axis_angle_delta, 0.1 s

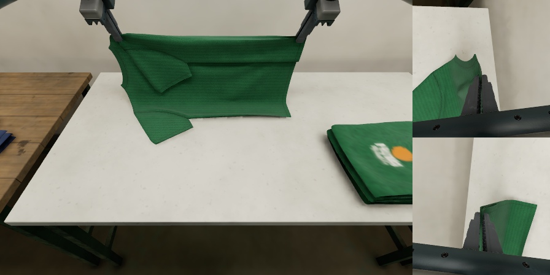R 854 -322 271, 47 0 -88, -88 1 -47, 7. L 856 303 272, 47 0 -88, 88 0 47, 4. Base. Head 0 48. Camera 136 0 559, 67 0 -75, 0 -100 0

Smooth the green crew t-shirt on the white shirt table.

right position: 0.0 0.0 0.0; rotation: -0.54 -0.75 -0.39 0.1; gripper: 0.6
left position: 0.0 0.0 0.0; rotation: 0.50 -0.78 0.39 0.1; gripper: 0.0
base: 0.0 0.0 0.0
